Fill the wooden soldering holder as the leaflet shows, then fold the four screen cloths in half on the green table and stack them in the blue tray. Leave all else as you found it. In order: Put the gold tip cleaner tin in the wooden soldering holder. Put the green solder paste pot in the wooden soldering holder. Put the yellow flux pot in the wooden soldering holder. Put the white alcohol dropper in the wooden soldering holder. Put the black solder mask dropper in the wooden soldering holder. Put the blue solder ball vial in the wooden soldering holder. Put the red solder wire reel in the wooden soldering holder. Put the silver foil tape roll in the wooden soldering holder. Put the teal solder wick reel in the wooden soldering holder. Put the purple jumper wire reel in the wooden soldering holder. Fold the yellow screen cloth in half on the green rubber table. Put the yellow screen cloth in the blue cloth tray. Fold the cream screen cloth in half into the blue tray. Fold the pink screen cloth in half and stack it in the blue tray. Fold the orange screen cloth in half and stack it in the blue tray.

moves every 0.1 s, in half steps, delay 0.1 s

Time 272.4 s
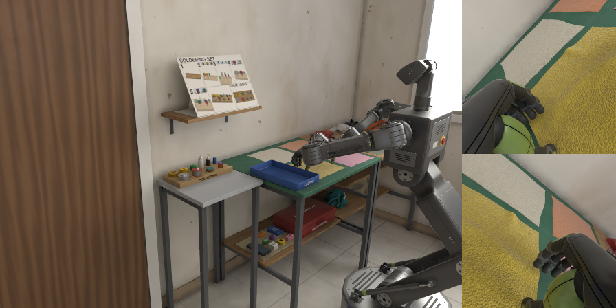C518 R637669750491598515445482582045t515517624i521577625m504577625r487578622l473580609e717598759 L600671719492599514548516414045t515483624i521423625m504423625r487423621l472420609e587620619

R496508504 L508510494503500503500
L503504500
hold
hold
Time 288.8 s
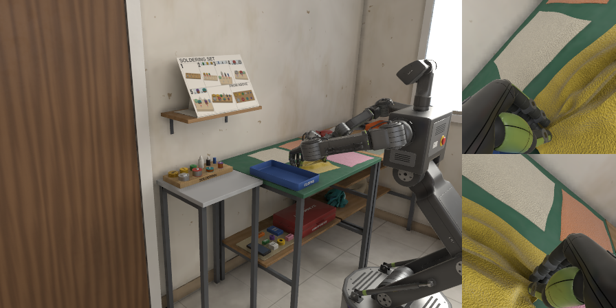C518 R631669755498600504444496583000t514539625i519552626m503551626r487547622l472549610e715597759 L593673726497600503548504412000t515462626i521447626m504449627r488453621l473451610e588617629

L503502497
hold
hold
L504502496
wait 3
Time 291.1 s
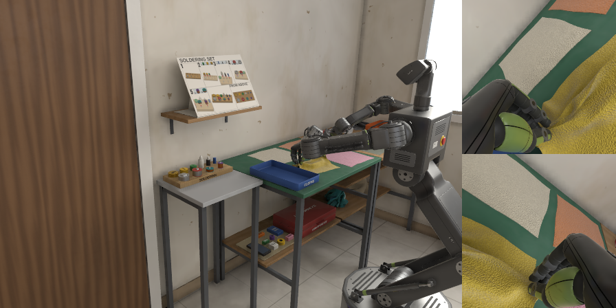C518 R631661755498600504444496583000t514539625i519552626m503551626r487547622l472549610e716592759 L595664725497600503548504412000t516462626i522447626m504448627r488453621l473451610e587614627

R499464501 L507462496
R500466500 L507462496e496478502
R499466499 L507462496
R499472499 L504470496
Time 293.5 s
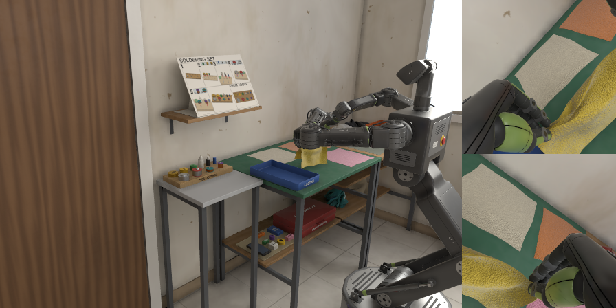C518 R633643753498600503445496583000t514539625i519552626m503551626r487547622l472549610e719582759 L599645720498600504549504413000t516462626i522447626m504448627r488453621l473451610e585604626

R526530473504500501500 L526530473503502503500
R525530474507500504500 L525530474506500503500
R522530474506498506500 L524532475507500504500
R524532475507500504500 L522532477507500504500
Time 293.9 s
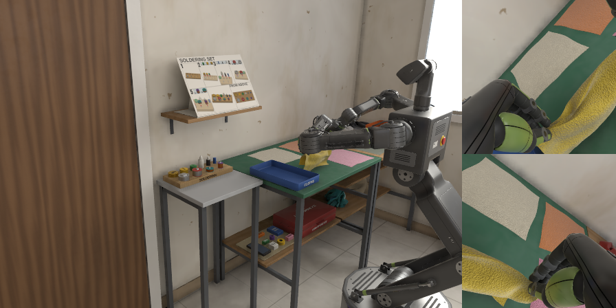C518 R637649748495600507445492583000t514539625i519552626m503551626r487547622l472549610e721586760 L603651716496600508548509413000t516462626i522447626m504448627r488453621l473451610e585608621

R522532477507500504500 L522532480507500504500
R521532476507500504500 L524534478507500504500
R522532477507500504500 L522534477507500504500
R522532477506500506500 L521534478509500503500
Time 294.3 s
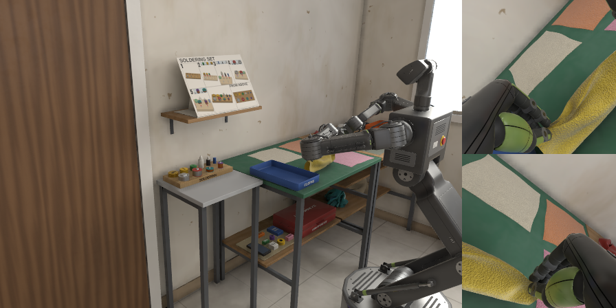C518 R642657744492599513445485582000t514539625i519552626m503551626r487547622l472549610e720590760 L608659711492599513548515414000t516462626i522447626m504448627r488453621l473451610e585614617

R518530481504500504500 L518530481
R517530483 L517530483501500501500
R515530484 L515530484
R514528486 L514528486
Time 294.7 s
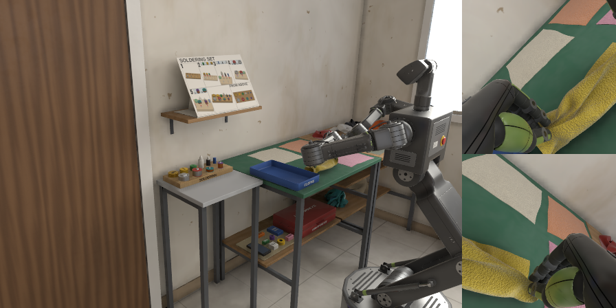C518 R645663740491598515446483582000t514539625i519551626m503551626r487547622l472549610e719595760 L611666708491598515548517414000t516462626i522447626m504448627r488453621l473451610e586619614

R517528486 L514528486e503512494
R517526486 L512526487e503512494
R511522488 L511522488e503512494
R507514493e493504499 L510516493e501506499
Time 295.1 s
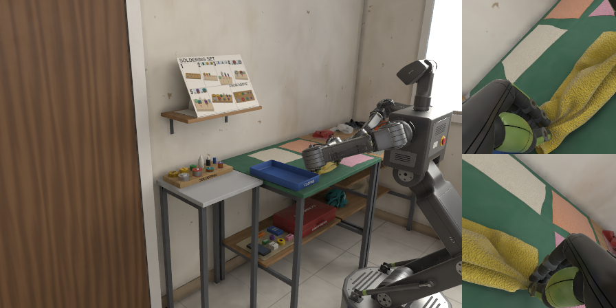C518 R648669737491598515446483582000t514539625i519551626m503551626r487547622l472549610e718599760 L614672705491598515548517414000t516462626i522447626m504448627r488453621l473451610e587622612

R504506496 Le500502500
hold
hold
R506496497497500497500 L505500491497502497500
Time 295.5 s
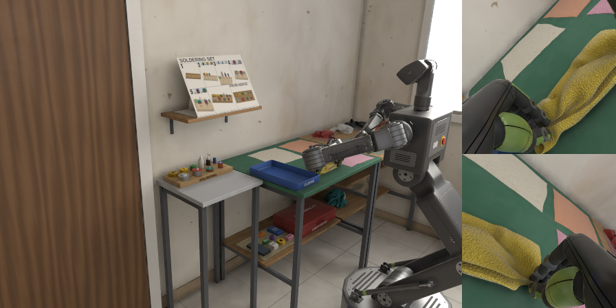C518 R648670737491598515446483582000t514539625i519551626m503551626r487547622l472549610e717598759 L614672705491598516548518414000t516462626i522447626m504448627r488453621l473451610e587622612

R511494494496500496500 L507498487494502497500
R515490493493500496500 L511496483493500496500
R518490490491498495500 L512494481491500495500
R519492485493498496500 L512494481493500496500
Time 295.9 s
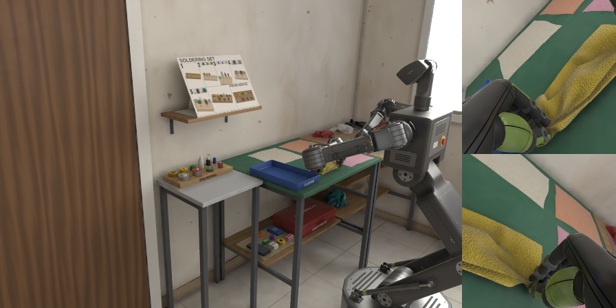C518 R651669735494599509445489583000t514539625i519552626m503551626r487547622l472549610e720597760 L616672702495599511548512413000t516462626i522447626m504448627r488453621l473451610e587621611

R521496484494500497500 L514496480494500497500
R521498484 L517498480494500497500
R521500484497500497500 L517498480494500497500
R519500483497500497500 L517500480496500499500
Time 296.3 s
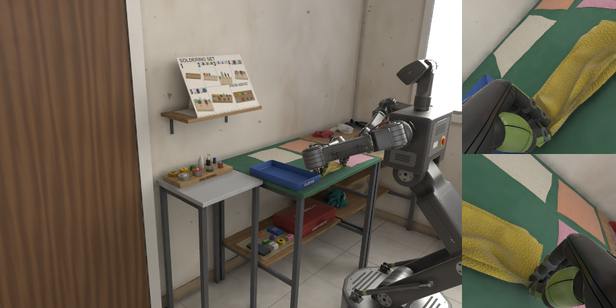C518 R656669731496600506444493583000t514539625i519552626m503551626r487547622l472549610e721597761 L619671697497600506548507413000t516462626i522447626m504448627r488453621l473451610e586620611

R518500484497500497500 L515500481496500499500
R515498487497500497500 L514500486
R511498491 L510498490
L506498494499500499500
